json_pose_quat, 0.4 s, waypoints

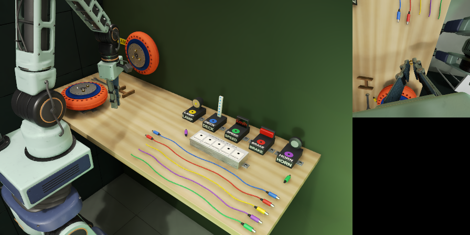R 364 93 1014, 0 0 -100, -90 -43 0, 12. Base. Camera -281 -752 1621, 65 53 -55, 64 -77 1
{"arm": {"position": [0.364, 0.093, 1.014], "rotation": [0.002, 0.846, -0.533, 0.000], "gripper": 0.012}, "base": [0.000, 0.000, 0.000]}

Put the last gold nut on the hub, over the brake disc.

{"arm": {"position": [0.367, 0.196, 1.021], "rotation": [-0.003, 0.967, -0.255, -0.003], "gripper": 0.000}}
